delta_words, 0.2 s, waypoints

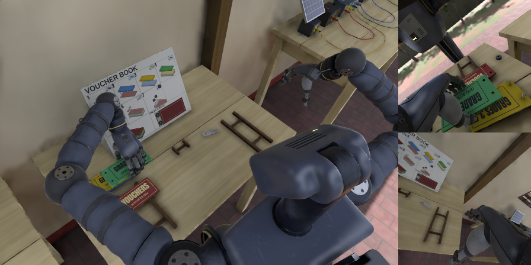R 377 616 696, 0 100 0, -48 0 88, 96, tips 15 -12 123, 21 106 124, 4 106 125, -13 107 122, -28 104 102. L -169 845 523, -4 100 -8, -68 3 73, 67, tips 16 -6 124, 21 -88 126, 4 -88 125, -13 -88 121, -27 -84 109. Base. Camera 928, 8 77 63, 100 -10 0

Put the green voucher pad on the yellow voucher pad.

R right 0 L left 38 down 4 near 8 cw 2 close 15t500475498i500512500m500507499r500504500 B500500500
